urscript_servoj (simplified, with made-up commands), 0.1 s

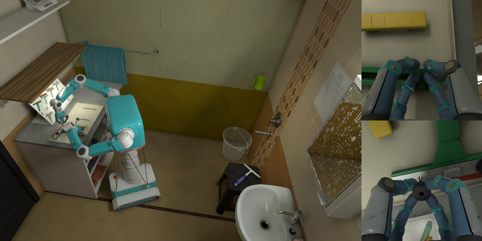R joints 96 63 -98 90 -75 73 -138, 516 -311 62, 0 0 -100, 100 1 0, 20, tips 0 -17 122, 16 0 122, 0 17 122, -17 0 122. L joints 72 5 -56 74 -94 75 -90, 377 -177 37, -27 -51 -82, -90 -16 40, 13, tips 0 13 123, 13 0 123, 0 -13 123, -13 0 123. Torso joints 386. Base. Camera 134 1413 1541, -30 -67 -68, -94 34 7
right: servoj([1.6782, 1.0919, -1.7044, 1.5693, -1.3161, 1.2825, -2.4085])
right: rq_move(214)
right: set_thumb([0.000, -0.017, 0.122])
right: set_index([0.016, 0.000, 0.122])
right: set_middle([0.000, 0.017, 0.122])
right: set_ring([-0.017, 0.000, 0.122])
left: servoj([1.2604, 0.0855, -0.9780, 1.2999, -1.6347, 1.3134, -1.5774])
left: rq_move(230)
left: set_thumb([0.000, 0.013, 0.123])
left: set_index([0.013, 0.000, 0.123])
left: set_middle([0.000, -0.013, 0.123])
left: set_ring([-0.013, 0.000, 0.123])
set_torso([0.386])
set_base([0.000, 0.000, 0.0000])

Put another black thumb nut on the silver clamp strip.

right: servoj([1.6784, 1.0924, -1.7041, 1.5690, -1.3161, 1.2815, -2.4103])
right: rq_move(244)
right: set_thumb([0.000, -0.007, 0.117])
right: set_index([0.003, 0.000, 0.115])
right: set_middle([0.000, 0.002, 0.115])
right: set_ring([-0.002, 0.000, 0.115])
left: servoj([1.2571, 0.0841, -0.9819, 1.2955, -1.6376, 1.3123, -1.5803])
left: rq_move(224)
left: set_middle([0.000, -0.016, 0.124])
left: set_ring([-0.021, 0.000, 0.126])
set_base([0.000, 0.000, 0.0004])
